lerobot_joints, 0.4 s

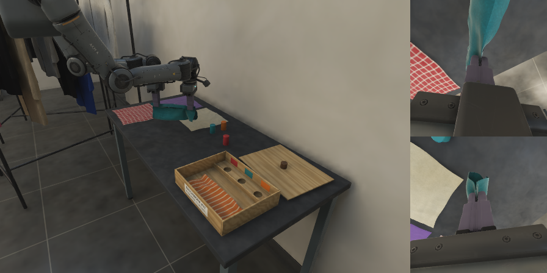R joints 23 -4 -3 71 -33 -95 -98, 547 -154 927, 0 0 -100, -71 -71 0, 3. L joints 13 -6 -42 84 25 -98 -28, 421 -26 927, 0 0 -100, -70 -71 0, 3. Torso joints 598. Base. Camera -23 -1171 1402, 48 73 -48, 84 -54 1
{"right_j1.pos": 23.0, "right_j2.pos": -3.8, "right_j3.pos": -3.0, "right_j4.pos": 70.7, "right_j5.pos": -33.0, "right_j6.pos": -94.5, "right_j7.pos": -97.9, "right_grip.pos": 3, "left_j1.pos": 12.7, "left_j2.pos": -6.5, "left_j3.pos": -41.8, "left_j4.pos": 83.6, "left_j5.pos": 25.5, "left_j6.pos": -98.2, "left_j7.pos": -27.8, "left_grip.pos": 3, "t1.pos": 597.9, "forward.pos": 0.0, "left.pos": 0.0, "turn_left.pos": 0.0}

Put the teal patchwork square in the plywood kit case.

{"right_j1.pos": 23.1, "right_j2.pos": -3.7, "right_j3.pos": -2.9, "right_j4.pos": 70.7, "right_j5.pos": -33.1, "right_j6.pos": -94.6, "right_j7.pos": -98.0, "right_grip.pos": 0, "left_j1.pos": 12.8, "left_j2.pos": -6.8, "left_j3.pos": -41.7, "left_j4.pos": 83.3, "left_j5.pos": 25.4, "left_j6.pos": -98.0, "left_j7.pos": -27.9, "left_grip.pos": 6, "t1.pos": 597.9, "forward.pos": 2.3, "left.pos": -2.5, "turn_left.pos": -0.6}
